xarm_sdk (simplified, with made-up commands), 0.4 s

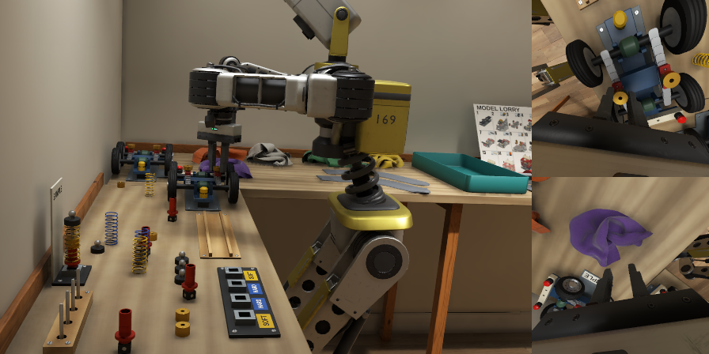R 290 -480 151, 0 0 -100, -81 59 0, 29. L 307 -167 92, 0 0 -100, 87 -50 0, 23. Base. Camera 291 1311 384, -8 -98 -21, -100 6 7
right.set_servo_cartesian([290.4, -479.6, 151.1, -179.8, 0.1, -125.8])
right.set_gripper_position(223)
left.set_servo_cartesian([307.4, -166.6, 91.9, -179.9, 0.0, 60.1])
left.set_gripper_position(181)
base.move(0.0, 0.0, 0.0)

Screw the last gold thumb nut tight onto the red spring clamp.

right.set_servo_cartesian([290.7, -479.9, 150.6, -179.8, 0.1, -125.8])
left.set_servo_cartesian([307.3, -166.6, 92.0, -179.9, 0.0, 4.3])
left.set_gripper_position(3)
